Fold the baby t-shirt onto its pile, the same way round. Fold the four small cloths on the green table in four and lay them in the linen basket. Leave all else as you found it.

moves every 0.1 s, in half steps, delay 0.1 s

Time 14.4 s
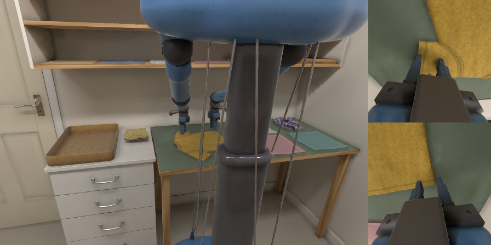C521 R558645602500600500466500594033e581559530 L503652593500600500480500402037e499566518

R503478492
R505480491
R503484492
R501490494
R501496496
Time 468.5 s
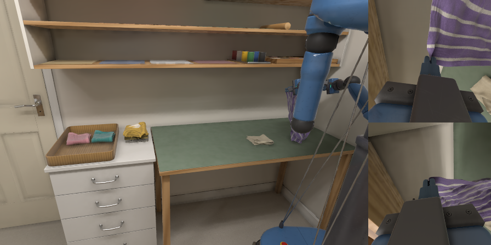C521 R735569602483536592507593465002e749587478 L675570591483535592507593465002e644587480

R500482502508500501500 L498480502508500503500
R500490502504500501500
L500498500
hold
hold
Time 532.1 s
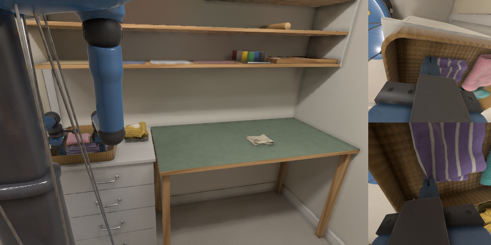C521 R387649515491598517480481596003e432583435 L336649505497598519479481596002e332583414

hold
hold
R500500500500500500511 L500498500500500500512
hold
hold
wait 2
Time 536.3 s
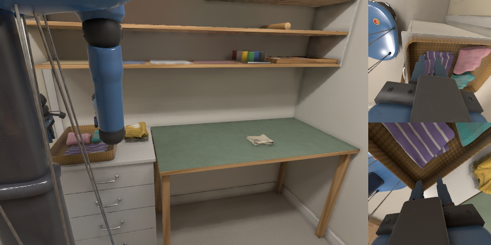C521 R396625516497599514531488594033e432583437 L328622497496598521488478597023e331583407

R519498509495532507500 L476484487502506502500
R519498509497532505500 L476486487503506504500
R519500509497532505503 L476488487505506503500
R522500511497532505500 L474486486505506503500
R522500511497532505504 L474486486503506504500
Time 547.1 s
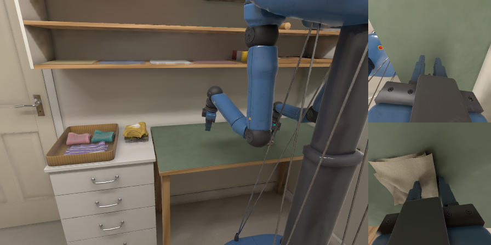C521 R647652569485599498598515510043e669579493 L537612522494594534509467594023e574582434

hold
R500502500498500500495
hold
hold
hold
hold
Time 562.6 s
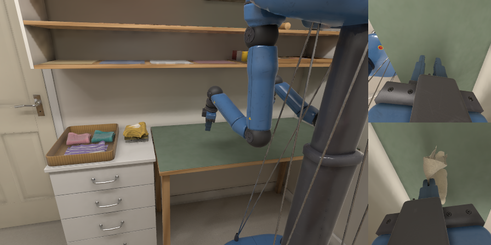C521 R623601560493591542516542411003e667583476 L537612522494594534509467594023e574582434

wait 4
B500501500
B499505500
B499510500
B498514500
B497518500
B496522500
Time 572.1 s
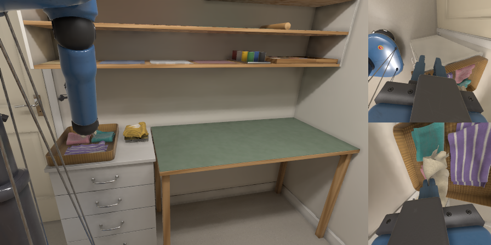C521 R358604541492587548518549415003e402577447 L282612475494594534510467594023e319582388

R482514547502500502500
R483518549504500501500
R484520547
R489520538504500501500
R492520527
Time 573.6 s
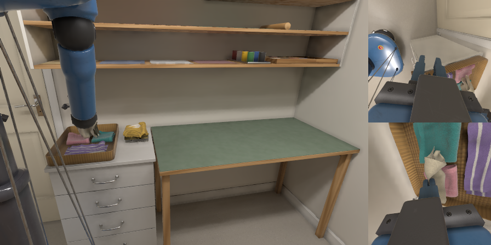C521 R353620552491586551518552416003e399575452 L282612475494594534510467594023e319582388

R506506473
R505504475498500500500
R505506475496500501500
R505506475496500499500
R505508477
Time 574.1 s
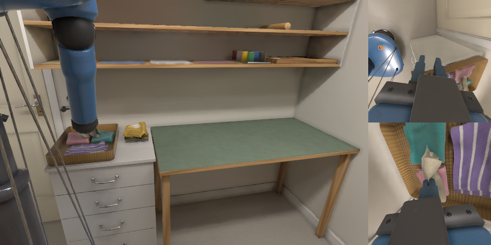C521 R355621544491587548518549414003e402577448 L282612475494594534510467594023e319582388

R505512477498500498500
R505516477496500501500
R505516477496500501500
R507518477
R507520477498500498500
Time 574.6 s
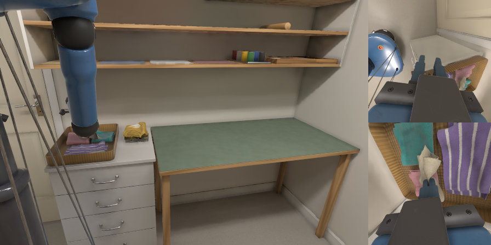C521 R356625538492589546519546413003e403578444 L282612475494594534510467594023e319582388

R507522475496500499500
R504522473494500499500
R504522473494500499500
R505520475494500499500
R504512485
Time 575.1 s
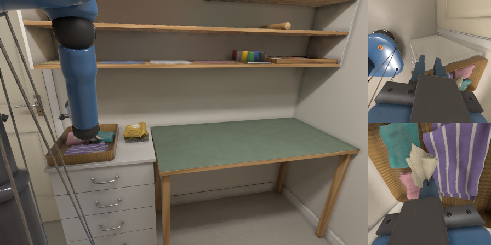C521 R358632531493591541519542411003e406580439 L282612475494594534510467594023e319582388

R501504496
hold
hold
hold
R503508490498500500500
R505516479494500499500
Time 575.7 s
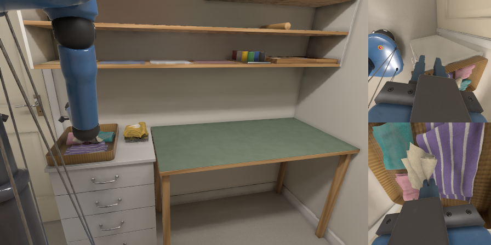C521 R358633530493591541519541411003e406580439 L282612475494594534510467594023e319582388

R505518475494500499500
R505518477494502499500
R505516479494502499500
R503516481494500499500
R503516481
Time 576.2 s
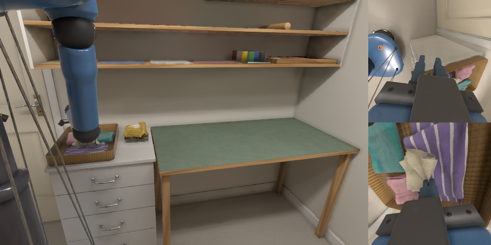C521 R359638523494594535519535408003e407581436 L282612475494594534510467594023e319582388

R505514481496500499500
R506512483494500499500
R504512483494500499500
R504512483494500499500
R504512483494500499500
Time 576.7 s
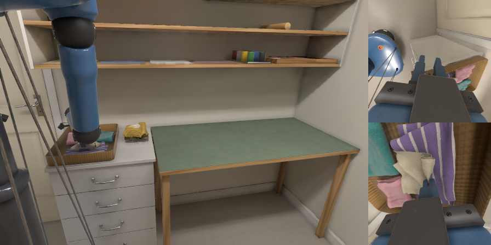C521 R360642518495595530520531407003e408581434 L282612475494594534510467594023e319582388

R504510485494500499500
R502510486494500501500
R502508486494500501500
R504508487494500499500
R505508489494500499500
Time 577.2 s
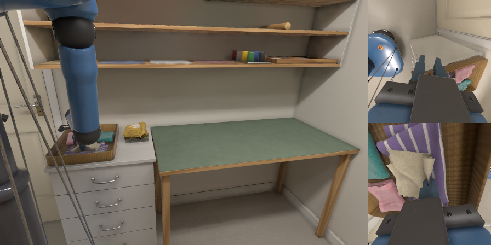C521 R361645514495597525520525405003e409582434 L282612475494594534510467594023e319582388

R503506490496500499500
R501504490496500499500
R501504492496500499500
hold
hold
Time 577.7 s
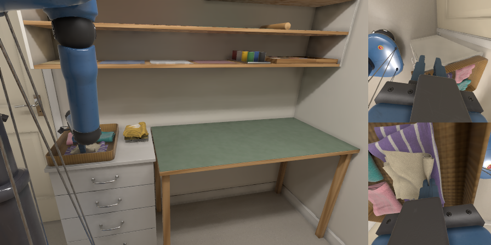C521 R362646512497598521520521404003e409582434 L282612475494594534510467594023e319582388

hold
R500500500500500500511
hold
hold
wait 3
R500498500500500500510
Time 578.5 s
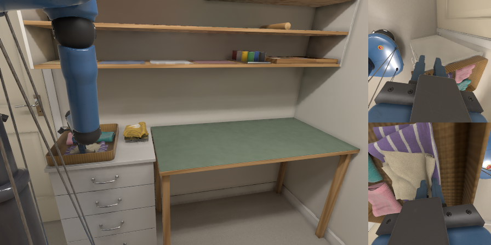C521 R362646512497598521520521404014e409581434 L282612475494594534510467594023e319582388

hold
hold
hold
R500500498498500500500
hold
R501498496496500499500
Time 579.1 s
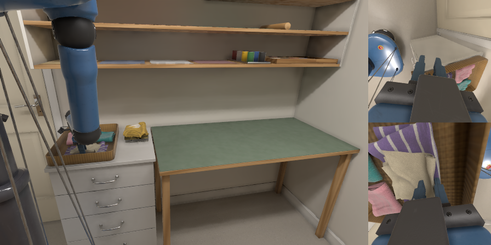C521 R361646511496598520520520404024e409581434 L282612475494594534510467594023e319582388

R503498492496500499500
R503500490496500499500
R502500486496500499500
R502498484496500501500
R504498483494500501500
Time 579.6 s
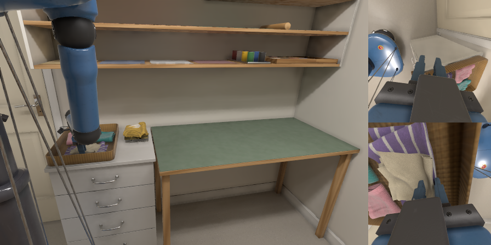C521 R362646509498599516521516404024e409581434 L282612475494594534510467594023e319582388

R504496485494500499500
R502492488496500499500
R503486490496500499500
R501478494496500499500
R500466498
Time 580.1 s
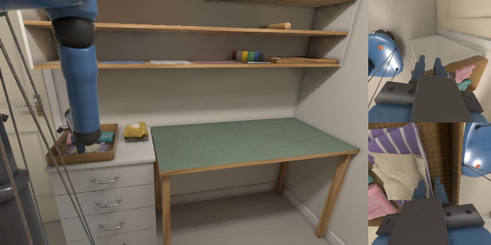C521 R363644505498599512521512403024e409582433 L282612475494594534510467594023e319582388

R500456502
R499452504
R499448508504500501500
R499458508506500501500
hold
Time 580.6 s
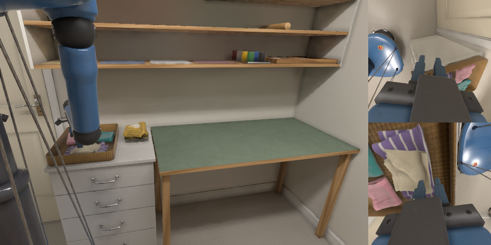C521 R363631506497599513521513403024e409582433 L282612475494594534510467594023e319582388

hold
R500500500
hold
hold
R508492497502500500504 L500500500500500500505
R515484494504498499511 L500500500500500500510
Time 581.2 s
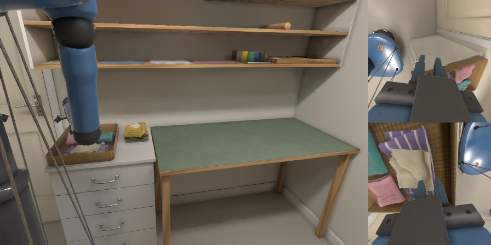C521 R363630507498599514521514403024e409582433 L282612475494594534510467594023e319582388

R525474490506496501500
R533468487508496501514 L500498498500500500514
R538468486510496501500
R539472488510496501506 L502500500500500500505
R539476490508496501500
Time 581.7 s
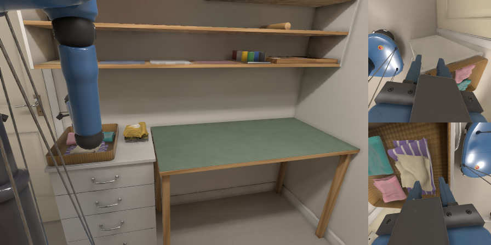C521 R370623504497598520523520405041e414583426 L282612475494594534510467594037e319582388

R541480490506496499505 L500500500500500500505
R541482490504494499500
R541482490504494499504 L500498500500500500505
R543482490506496497500
R545484492506496497505 L500500500500500500504
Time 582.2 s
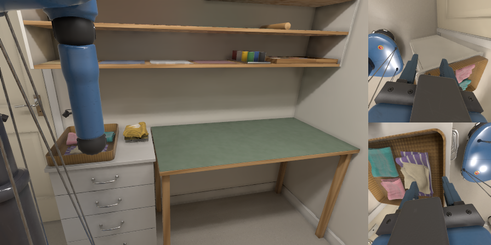C521 R381617501495597526528526408056e420583418 L282612475494594534510467594052e319582388

R545486492504494499500
R545486492504494499505 L500500500500500500505
R545486492504494497500
R548486493504494497504 L500500500500500500505
R548488493504496499500
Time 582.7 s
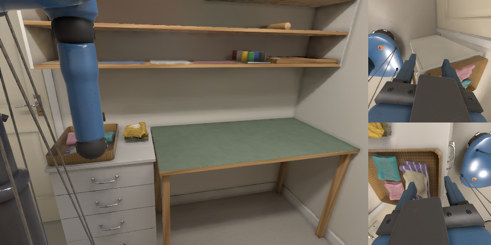C521 R395612498495595530534530411070e423583408 L282612475494594534510467594066e319582388

R550490493504496499505 L500498500500500500504
R550492493506494497500
R550494495506494497503 L500500500500500500505
R546494496504496499500
R542498496502496500500 L500500500500500500505
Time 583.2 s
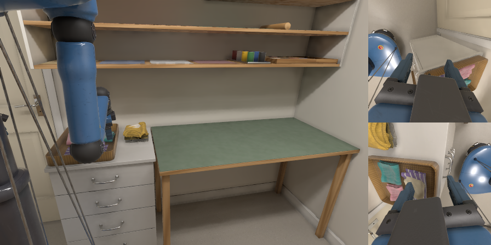C521 R408610496494594534539533414078e422582402 L282612475494594534510467594075e319582388

R532498498
R520498499502498498500
R510500499
R504500499500500500503
R500500500
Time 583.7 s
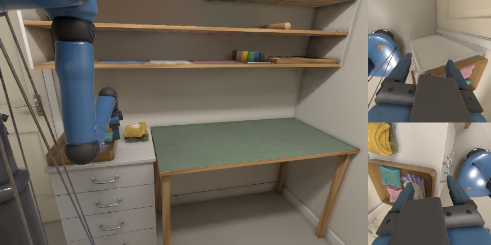C521 R415610495494593535541534415078e419581399 L282612476494594534510467594080e319582388

hold
hold
hold
hold
hold
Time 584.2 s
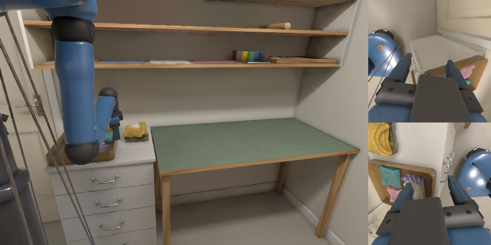C521 R415610495494594535541534415081e419581400 L282612476494594534510467594080e319582388

hold
hold
hold
hold
hold
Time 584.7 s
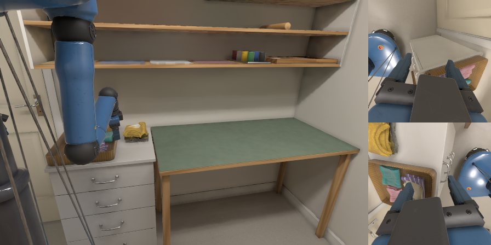C521 R415610495494594535541534415081e419581400 L282612476494594534510467594080e319582388

done
